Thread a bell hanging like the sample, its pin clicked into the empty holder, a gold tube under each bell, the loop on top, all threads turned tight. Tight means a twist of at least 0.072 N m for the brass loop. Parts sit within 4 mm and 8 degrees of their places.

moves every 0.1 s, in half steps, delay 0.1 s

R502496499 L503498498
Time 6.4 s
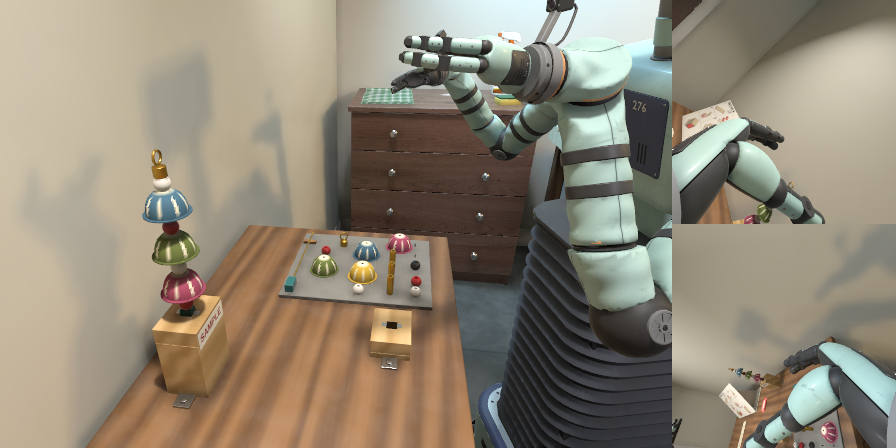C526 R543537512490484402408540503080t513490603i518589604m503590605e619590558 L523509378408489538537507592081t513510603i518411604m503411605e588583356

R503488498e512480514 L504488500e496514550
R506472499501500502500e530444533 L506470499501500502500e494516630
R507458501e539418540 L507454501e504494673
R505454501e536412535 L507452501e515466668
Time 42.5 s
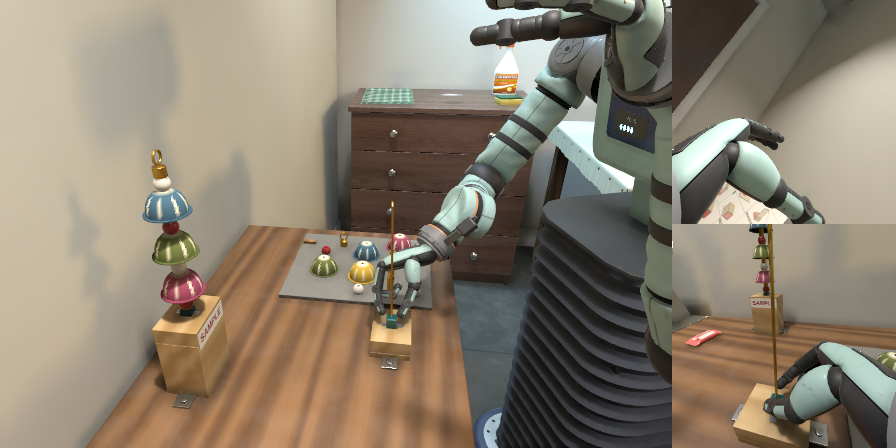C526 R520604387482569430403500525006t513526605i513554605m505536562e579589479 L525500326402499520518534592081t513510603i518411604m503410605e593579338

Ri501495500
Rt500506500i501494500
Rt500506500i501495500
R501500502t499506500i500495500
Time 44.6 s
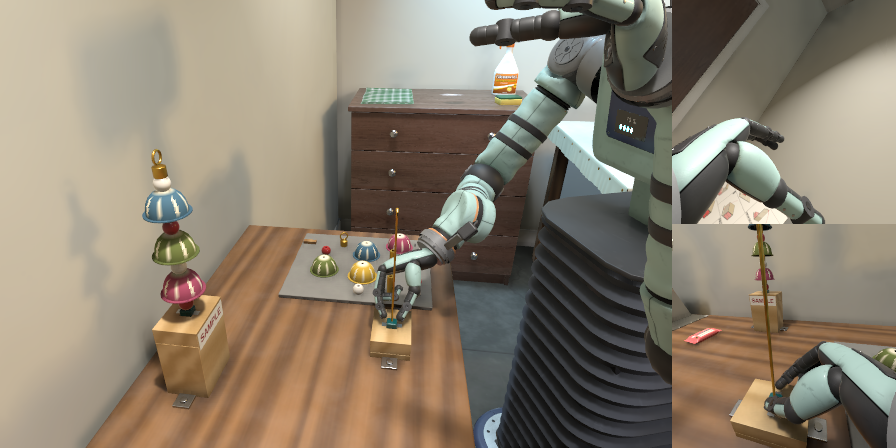C526 R520605388481569430403499525012t513522605i513557605m505536561e579589480 L525500326402499520518534592081t513510603i518411604m503410605e593579338

R505484513
R510474526
R517458546
R522446563e508502551
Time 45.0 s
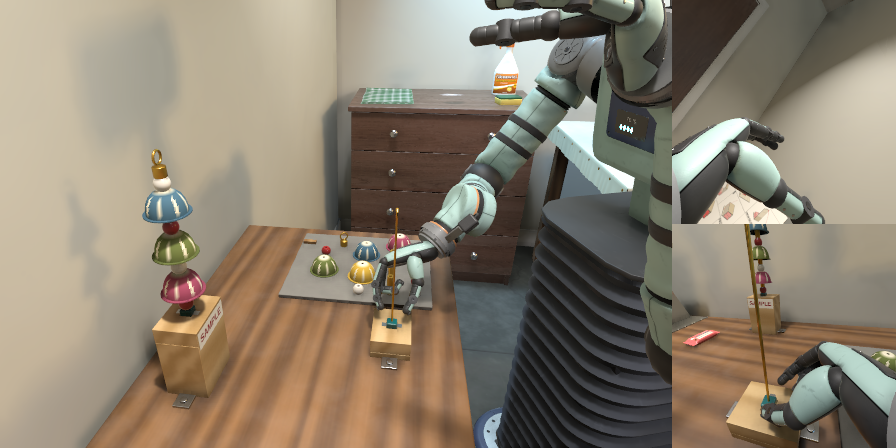C526 R521602392481569430403499525016t513519605i513559605m505536562e581590485 L524500326402499520518534592081t513510603i518411604m503410605e593579338

R533458578497504499500e523508561
R541476589497510499500e544516565
R547488591498512501500e556516567
R549492590498512501500e561510567
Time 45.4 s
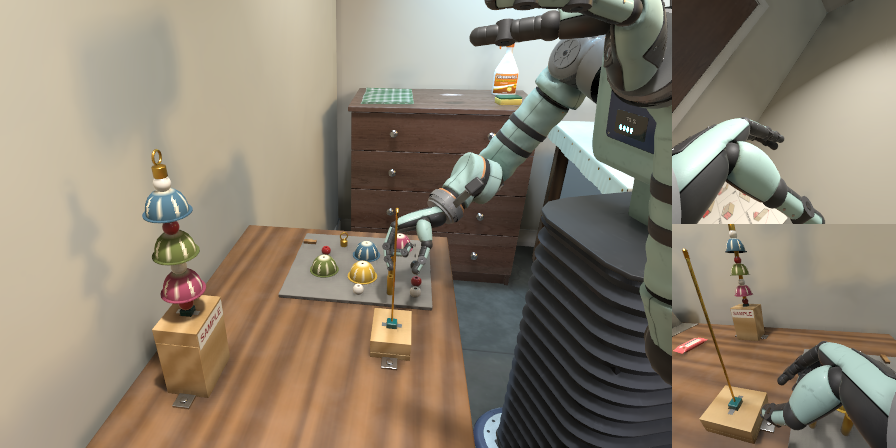C526 R528594410478568430405500530016t513519605i513559605m505536562e589592499 L524500326402499520518534592081t513510603i518411604m503410605e593579338

R550494591497512499500e563502570
R545500587500510500500e563496570
R534522564500508500500e557494555
R521544537500508500500e544496537
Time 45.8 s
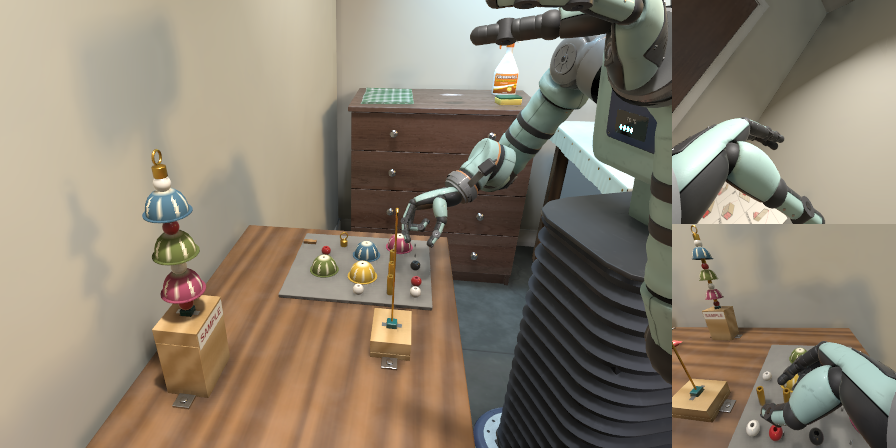C526 R537594429472567431407500537016t513519605i513559605m505536562e602592514 L525499326402499520518534592081t513510603i518411604m503410605e594579338

R510548513
R501538497500502500500
R499520494
hold
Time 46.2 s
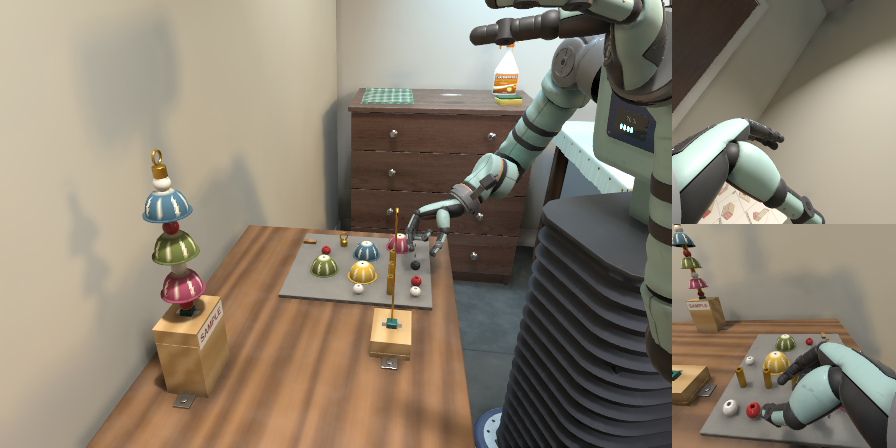C526 R539603431470567432408500540016t513519605i513559605m505536562e606592516 L524500326402500520518534592081t513510603i518411604m503410605e594579338

hold
hold
R497508490
R492522477
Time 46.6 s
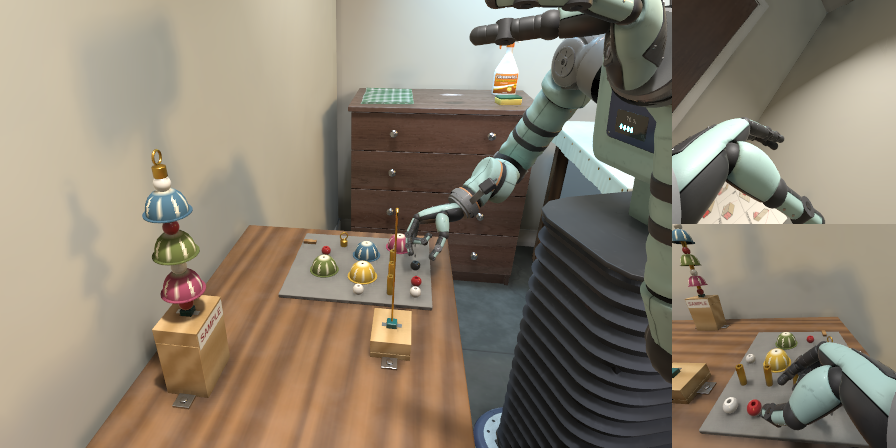C526 R538605430470567432408500540016t513519605i513559605m505536562e606593515 L525500326402499520518534592081t513510603i518411604m503410605e594579338

R489530472
R490532471t500504500i500498500
R492526477498500501500t500506500i500496500e489506481
R496518484e489502488
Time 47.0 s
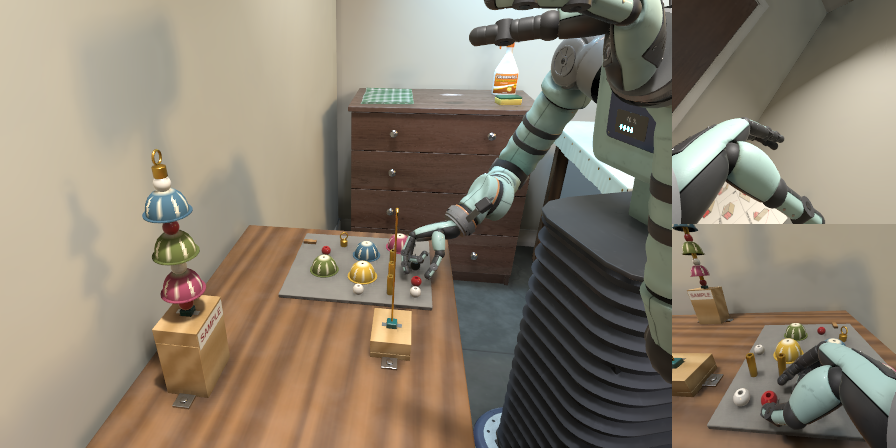C526 R536611424470567432408500540014t513521605i513559605m505536562e605595510 L524500326402500520518534592081t513510603i518411604m503410605e593579338

R499508494t500505500i500496500
Rt500505500i500496500
R503498501i500496500
Rt500501500i500499500
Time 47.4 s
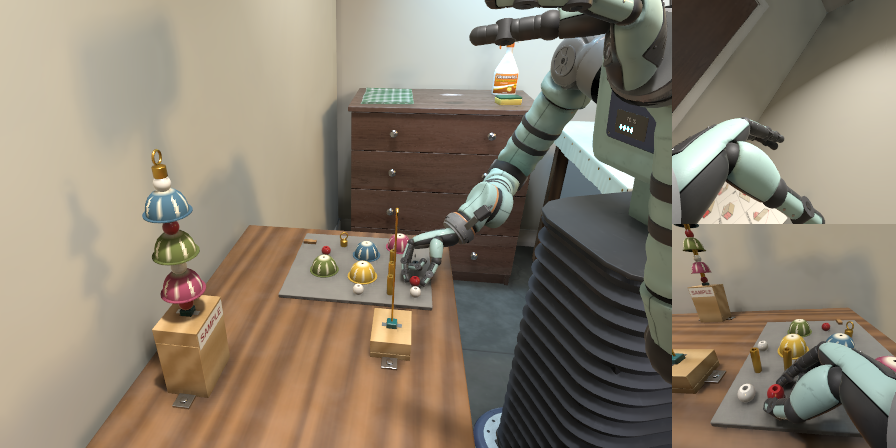C526 R535613423470566432408500540007t513526605i513555606m505536562e604595509 L525500326402499520518534592081t513510603i518411604m503410605e593579338

Rt500505498i500495498m500500499
Rm500500497
R502494499t500507498i501493498
R500478500i501494499m500500497
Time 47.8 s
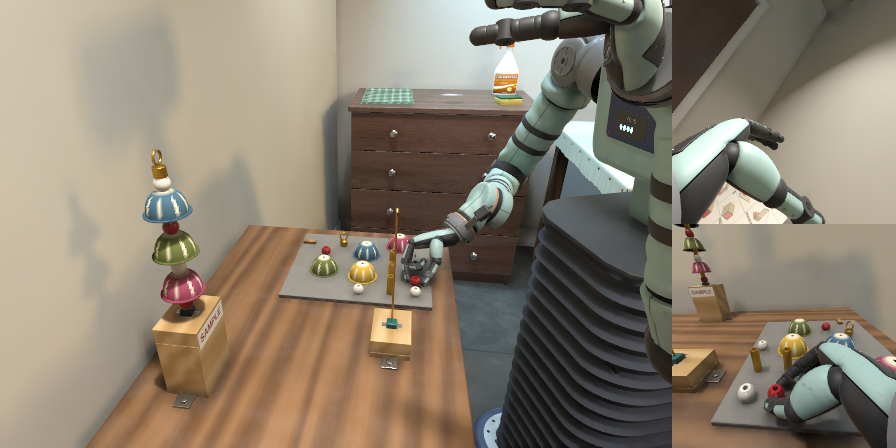C526 R535613423470567432408500540006t513527604i513554605m506536560e604595509 L524500326402500520518534592081t513510603i518411604m503410605e593579338

R499458498m500500497
R496432489e478502478
R492410477e465504458
R486400467e457504437
